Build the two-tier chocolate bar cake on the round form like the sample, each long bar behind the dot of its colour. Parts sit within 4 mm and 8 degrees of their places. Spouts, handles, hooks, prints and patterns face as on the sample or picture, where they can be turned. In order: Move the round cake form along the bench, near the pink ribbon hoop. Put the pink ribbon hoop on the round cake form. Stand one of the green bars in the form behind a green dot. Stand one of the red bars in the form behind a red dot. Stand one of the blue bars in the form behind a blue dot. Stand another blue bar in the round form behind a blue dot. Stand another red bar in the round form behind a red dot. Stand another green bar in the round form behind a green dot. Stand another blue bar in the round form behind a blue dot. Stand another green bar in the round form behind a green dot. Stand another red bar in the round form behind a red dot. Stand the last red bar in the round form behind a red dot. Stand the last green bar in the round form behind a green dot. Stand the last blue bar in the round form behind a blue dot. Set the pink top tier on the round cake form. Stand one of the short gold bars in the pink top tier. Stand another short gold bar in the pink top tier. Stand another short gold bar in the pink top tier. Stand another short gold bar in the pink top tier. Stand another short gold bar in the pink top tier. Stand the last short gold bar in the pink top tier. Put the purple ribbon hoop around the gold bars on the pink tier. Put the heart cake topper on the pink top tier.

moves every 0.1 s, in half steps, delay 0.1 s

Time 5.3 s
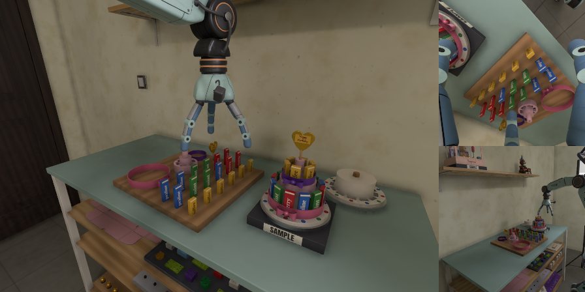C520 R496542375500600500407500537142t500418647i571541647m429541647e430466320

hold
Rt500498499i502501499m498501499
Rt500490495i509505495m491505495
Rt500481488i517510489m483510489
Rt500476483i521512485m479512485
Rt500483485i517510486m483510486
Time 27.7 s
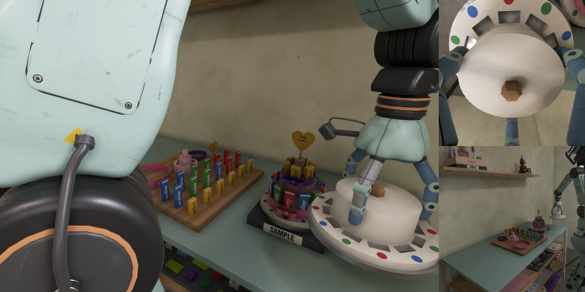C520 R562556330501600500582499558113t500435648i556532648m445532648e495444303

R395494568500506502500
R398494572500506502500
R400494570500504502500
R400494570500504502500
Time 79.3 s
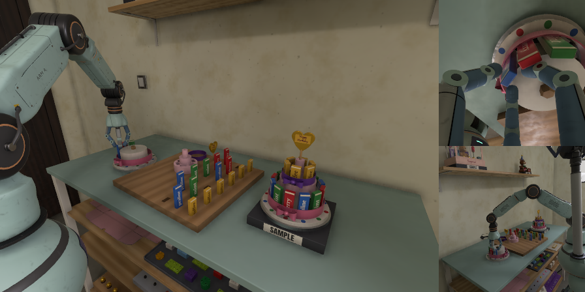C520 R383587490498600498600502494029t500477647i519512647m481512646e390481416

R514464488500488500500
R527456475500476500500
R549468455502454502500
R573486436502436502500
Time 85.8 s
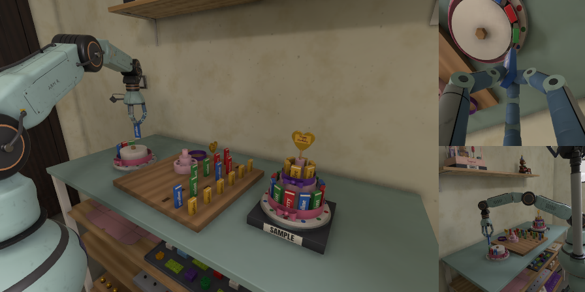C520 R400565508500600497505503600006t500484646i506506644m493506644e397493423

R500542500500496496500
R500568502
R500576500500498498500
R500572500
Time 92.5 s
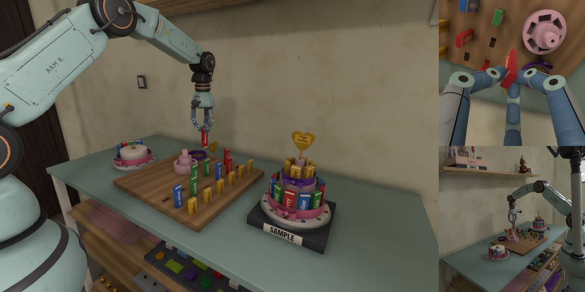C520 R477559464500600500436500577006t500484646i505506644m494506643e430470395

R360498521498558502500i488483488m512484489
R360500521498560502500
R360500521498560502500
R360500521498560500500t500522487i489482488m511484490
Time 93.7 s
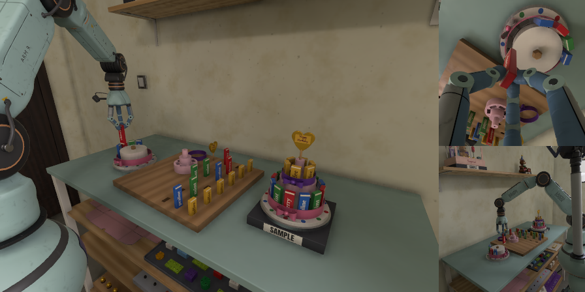C520 R392562476499600497552503586006t500484646i506506644m494506643e395462399

R482518502502510502500
hold
R500500500500500500500t500524486i492482490m507484492
hold
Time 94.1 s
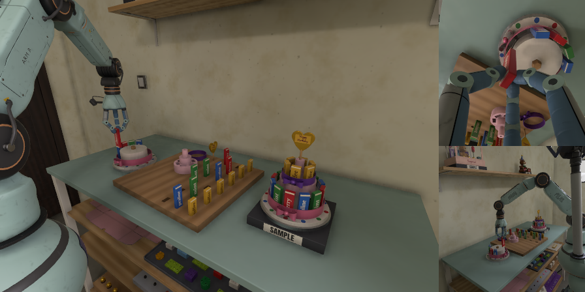C520 R390565476498600498555503583006t500483646i506505644m494505643e394463400

Ri493481490m506484492
hold
R500502500
R500506500
R500516500500498498500i494482491m505483492
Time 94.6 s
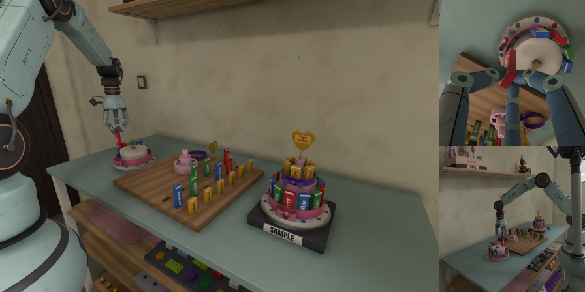C520 R390565476498600498555503583006t500483646i506505644m493505644e394463400

R498542500500496496500
R498568500500496496500
R498578502
R500570500
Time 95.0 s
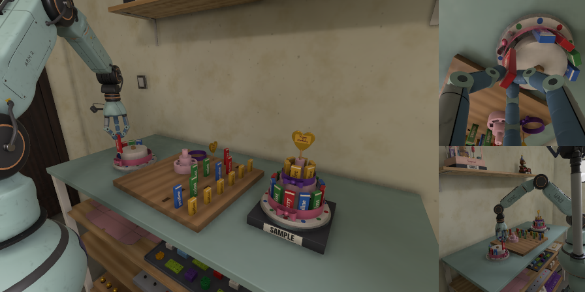C520 R390576477501600497553502585006t500483646i506505644m493505644e393468406

R500554498
R500536500t500525485
R500522500
R500514500
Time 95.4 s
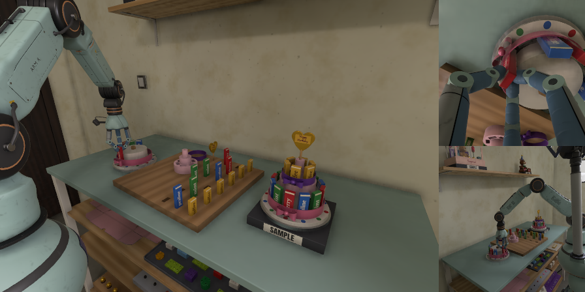C520 R390586477501600498553502585006t500483646i506505644m493505644e393471409

hold
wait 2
R500500500t500513493i495493496m504494497
Rt500501500i499500500m501500500
Rt500498500i502501500m498501500
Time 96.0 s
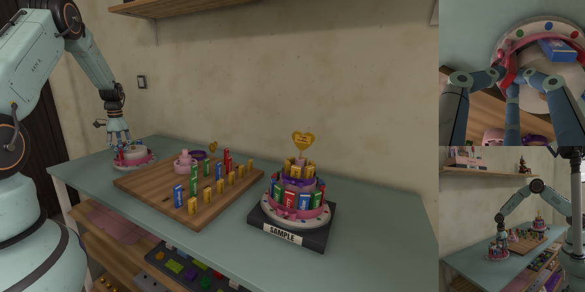C520 R390588477501600498553502585007t500483646i506506644m493506644e393472409

Rt500496500i504501500m496501500
Rt500494500i510504501m491504501
Rt500494500i512505502m489505502
Rt500498500i509504502
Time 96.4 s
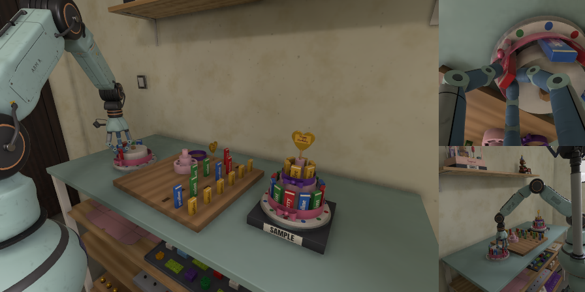C520 R390588477501600498553502585023t500476647i514510645m485509645e393472409

Rt500501500i505502501
R500494500
R502482500m499500501
R508466494500496500500t500498500i503501501m498501501
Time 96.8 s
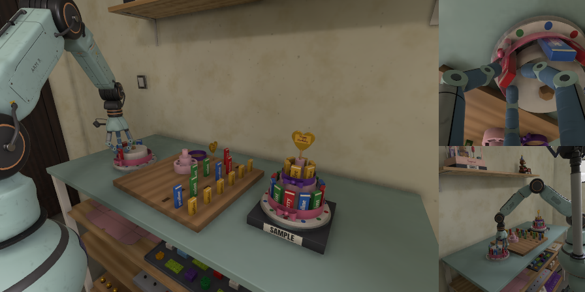C520 R390586477501600498553502585030t500477647i519512646m481512646e393471409

R520452484500490500500t500498500
R539456467500480500500i502501500
R565474449500468500500m499500500
R587492434500458502500
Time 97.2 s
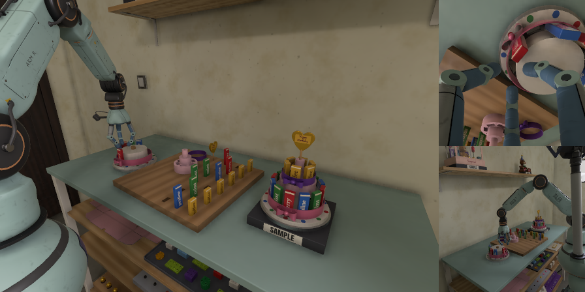C520 R399578470501600498540501592033t500475647i521512647m479512647e397464401

R602498422500450502500
R610498414500444500500
R612498409500442500500
R614500409498444500500
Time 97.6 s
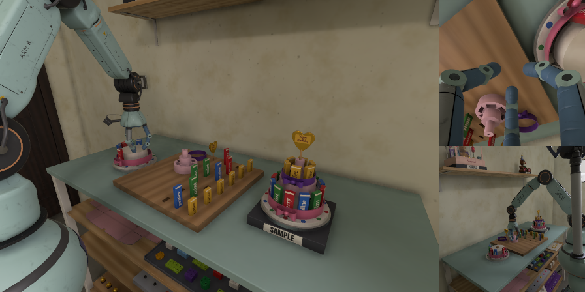C520 R419578454500600500506500600034t500475647i522513646m479512647e405458392

R614502411498444500500
R614500411500442500500
R614500411500442500500
R614500411500442500500
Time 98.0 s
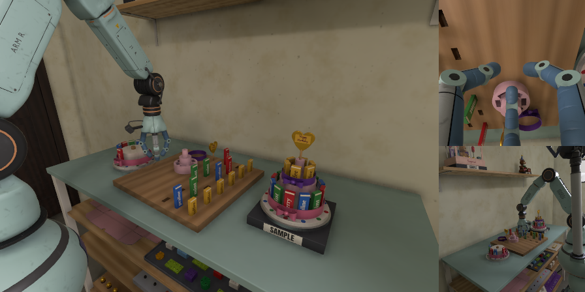C520 R448578432500600500458500591034t500475647i522513646m479512647e416453380

R610500416500444500500
R606500420500448498500
R590500430500456498500
R569500446498466498500
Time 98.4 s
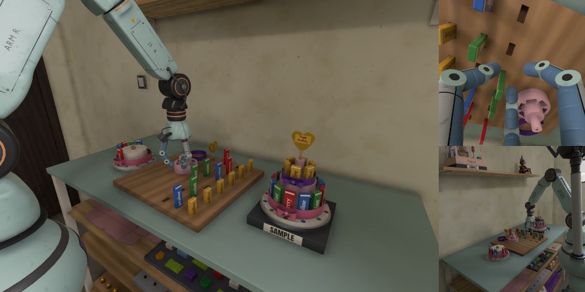C520 R468578417499600501430499571034t500475647i522513646m479512647e423453374

R545502467498478498500
R526502483498486498500
hold
hold
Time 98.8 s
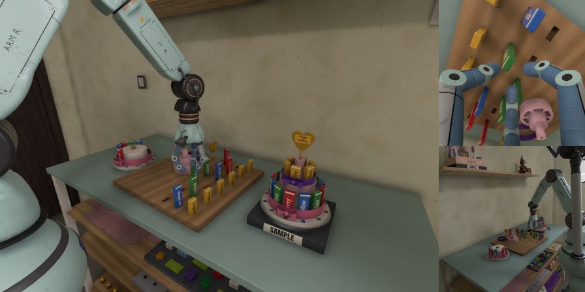C520 R477578410500600500419500559034t500475647i522513646m479512647e428454372

hold
R500508500500500500500
R500518500500498500500t500501500m501500500
R500532500500496500500t500504499i495497499m506497498
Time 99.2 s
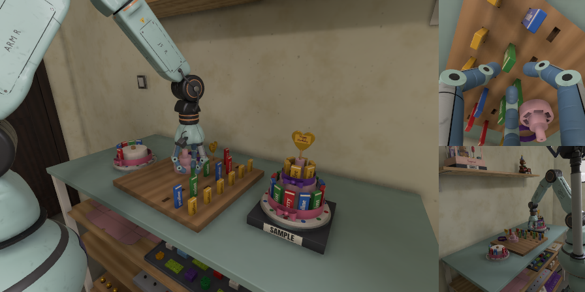C520 R477579410500600500419500559034t500475647i522513646m479512647e428454372

R500544500500496500500t500502500i498499500m502499500
R500538500t500505499i494497498m506496498
R500524500t500504501i497498501m502498501
Rt500504501m503498501
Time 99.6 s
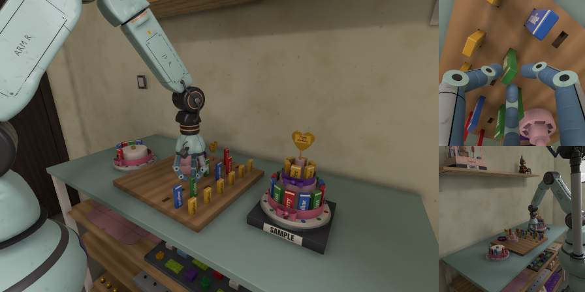C520 R477587410500600500418500557024t500479646i517510645m484510646e432458375

R500502498t500504500i498498501m503499501
Rt500506500i496497500m504498500
R500500500t500506500i495497500m505497500
Rt500504498i494497497m506496497
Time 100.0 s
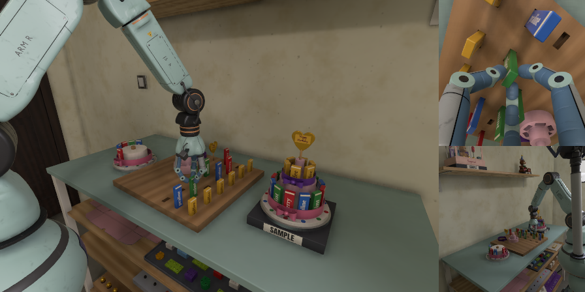C520 R477588410500600500418500557017t500484648i515509647m486509648e433458376

Rt500512493i485491490m516490490
Rt500519487i478486483m523485482
R500498500t500522487i481486486m520485484
R500480500t500523487i486486489m515485487
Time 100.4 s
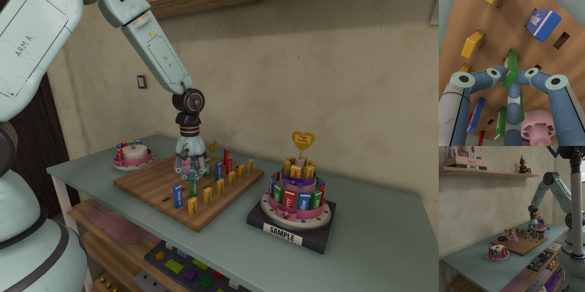C520 R477587410500600500418500557006t500485646i506507643m494507643e433458376

R498454502t500522488i487486490
R490414508500506500500t500521488i488485490m514484488
R478386516500514500500
R459400533500526500500
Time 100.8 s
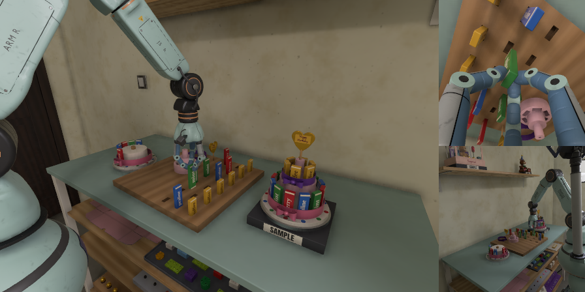C520 R474570412500600500421500561006t500485646i506507643m494507643e423451369

R439438549500540502500t500522488i489484490m513483488
R417472568500554502500
R402492580498564502500
R394500586498568502500t500523487i490484490m512483488
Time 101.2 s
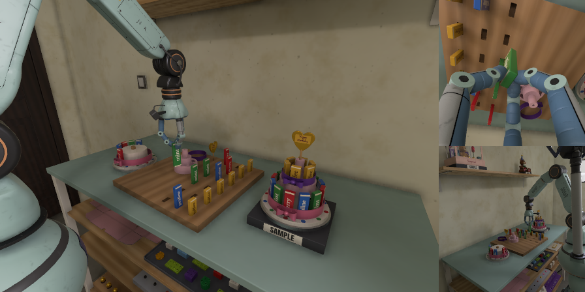C520 R460562423500600500445500583006t500484646i506506643m494506644e416448368

R392502588500570502500
R390502588500574502500t500522488i483487486m518487485
R392500588500572502500
R390502590500572502500
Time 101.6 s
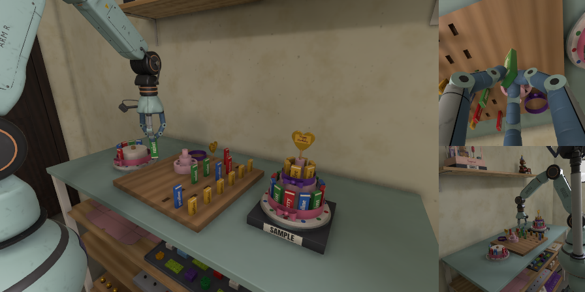C520 R433562444499600499502501600006t500484646i506507643m495507643e408450378

R390502588500572500500
R388502591500572500500
R390502590500572502500
R392502588500572502500
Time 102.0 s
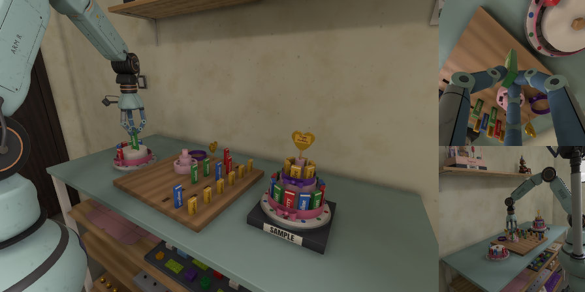C520 R408561464499600498554502584006t500485646i506507643m495507643e401455390

R398504584500568502500
R410508574500560502500
R427512560500548500500
R451514541500532500500
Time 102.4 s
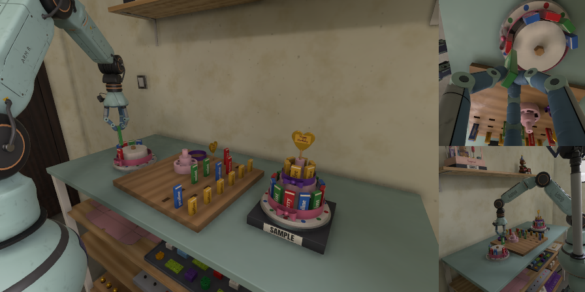C520 R389563479498600498585503553006t500485646i506507643m495507643e393464401

R471516525502518502500
R488510510502508502500
hold
hold
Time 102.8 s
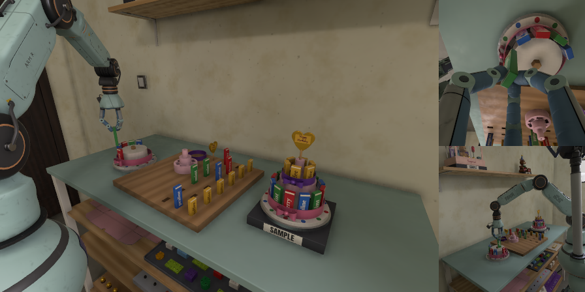C520 R385565482497600499589503545006t500485646i506507643m495507643e392466404

R500506500
R498514500
R498538498
R498564498502500500500
R498574500
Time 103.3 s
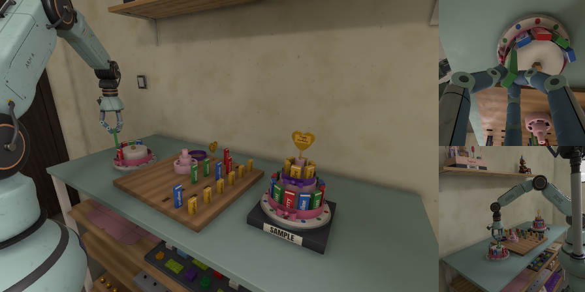C520 R384571482497600499589503545006t500485646i506507643m495507643e391469406

R500570500
R500554498m517485485
R500538498
R500524500
